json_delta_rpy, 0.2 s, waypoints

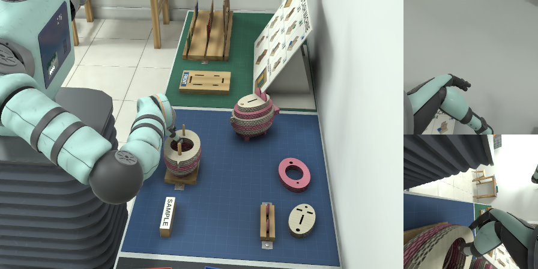R 350 33 84, 46 23 -86, -46 89 -1, 18, tips 13 18 105, 13 61 105, 6 37 57. L 459 308 516, 29 -85 -44, -95 -25 -17, 81, tips 13 10 103, 18 -89 104, 3 -89 105. Base. Camera 520 -980 877, -8 79 -61, 100 9 -2

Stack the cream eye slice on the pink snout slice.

{"right": {"position": {"x": 1.2, "y": -0.2, "z": 16.6}, "rotation": {"roll": 0.2, "pitch": -0.2, "yaw": 0.5}, "grip": 0.27, "thumb": {"thumb_x": 0.0, "thumb_y": -3.0, "thumb_z": 0.0}, "index": {"index_x": 0.0, "index_y": 2.2, "index_z": 0.0}, "middle": {"middle_x": 0.0, "middle_y": 0.0, "middle_z": 0.3}}, "left": {"position": {"x": 0.3, "y": -0.7, "z": 0.0}, "rotation": {"roll": 0.1, "pitch": 0.1, "yaw": 0.2}}, "base": {"forward": -0.1, "left": 0.0, "turn_left": 0.0}}
